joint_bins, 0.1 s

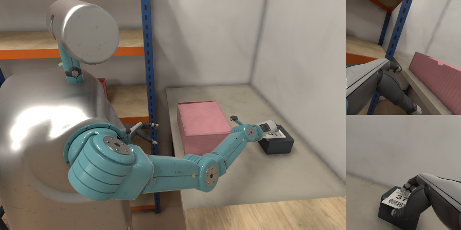R joints 59 -4 -27 43 -18 -26 73, 778 -63 85, 56 38 -74, 82 -36 43, 52, tips 15 13 124, 21 80 126, 4 80 125. L joints -33 6 -9 129 -67 -27 137, 379 228 28, 84 -37 -41, -46 -88 -14, 96, tips 16 12 123, 21 -104 125, 4 -107 125. Torso joints 288. Base. Camera 39 -568 664, 41 75 -52, 88 -48 0

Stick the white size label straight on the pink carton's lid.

129 131 120 132 132 124 133 114 128 129 128 128 127 128 128 128 128 128 128 128 128 128 128 128 255 128 128 128 128 128 128 128 128 128 128 128 128 128
